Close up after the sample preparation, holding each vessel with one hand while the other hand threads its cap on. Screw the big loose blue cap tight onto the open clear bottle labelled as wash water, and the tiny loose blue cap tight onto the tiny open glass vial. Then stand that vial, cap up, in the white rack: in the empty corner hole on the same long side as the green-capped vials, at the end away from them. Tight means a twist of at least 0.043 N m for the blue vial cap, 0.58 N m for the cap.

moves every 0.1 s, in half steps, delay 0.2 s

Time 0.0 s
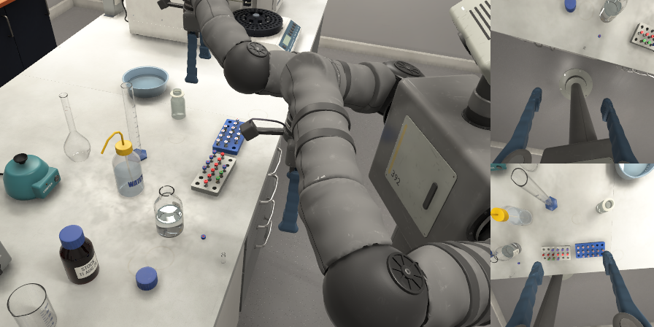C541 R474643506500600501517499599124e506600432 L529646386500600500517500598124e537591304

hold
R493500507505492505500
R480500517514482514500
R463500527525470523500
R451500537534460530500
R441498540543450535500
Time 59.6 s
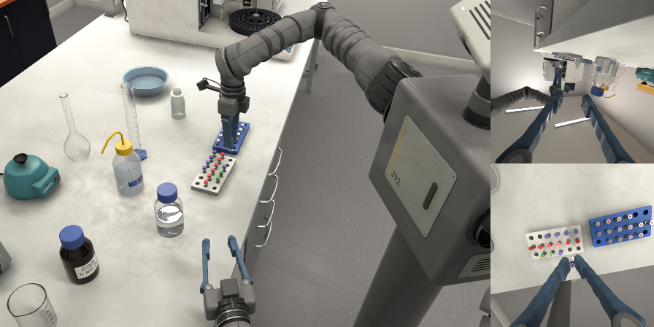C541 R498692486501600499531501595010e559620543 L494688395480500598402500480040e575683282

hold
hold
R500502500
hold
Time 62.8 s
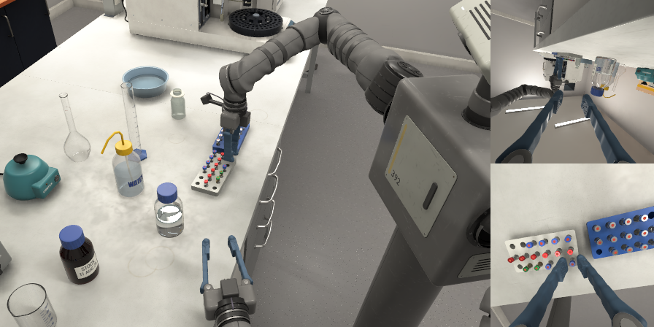C541 R499707491498600496531505595020e564624545 L494688395480500598402500480040e575683282

R500456500500500500540
R500434500500500500540
R500418500500500500540
R500412500500500498540
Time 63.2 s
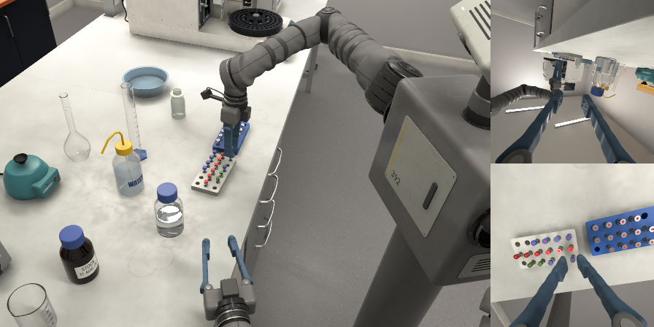C541 R499702491497600496531505595020e565624545 L494688395480500598402500480040e575683282

R500416500500500498539
R500432500
R500450500
R500472500
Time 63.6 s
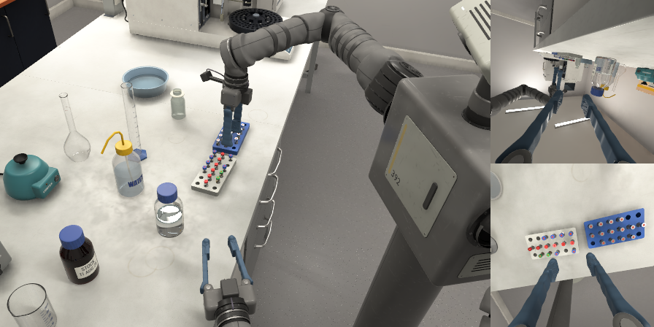C541 R499687491498600495531505595060e566623546 L494688395480500598402500480040e575683282

hold
hold
hold
hold
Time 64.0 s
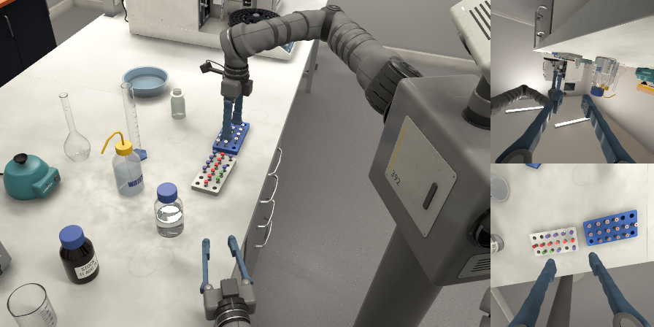C541 R499682491498600495531505595070e566622546 L494688395480500598402500480040e575683282

hold
hold
hold
hold
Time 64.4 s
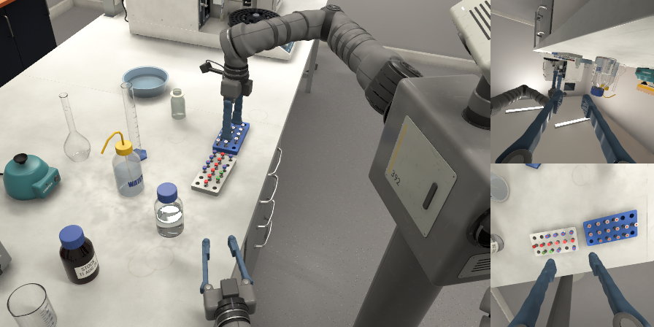C541 R499682491498600495531505595070e566622546 L494688395480500598402500480040e575683282

hold
hold
hold
hold
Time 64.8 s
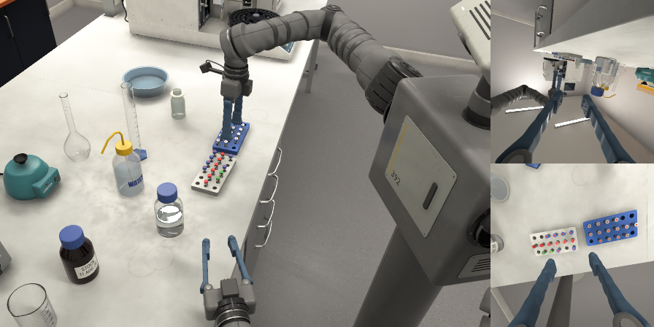C541 R499682491498600495531505595070e566622546 L494688395480500598402500480040e575683282

done
